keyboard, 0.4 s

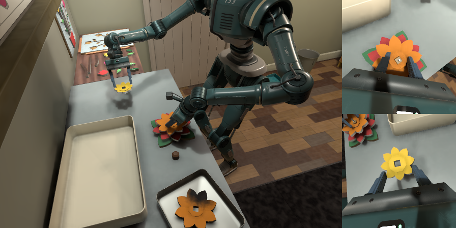R -267 586 870, 17 82 -55, -96 1 -29, 70. L -29 640 651, -51 81 28, 46 -2 89, 46. Base. Camera 702, -3 68 73, 100 5 0

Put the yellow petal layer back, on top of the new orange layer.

R> x2 L> f7 x2
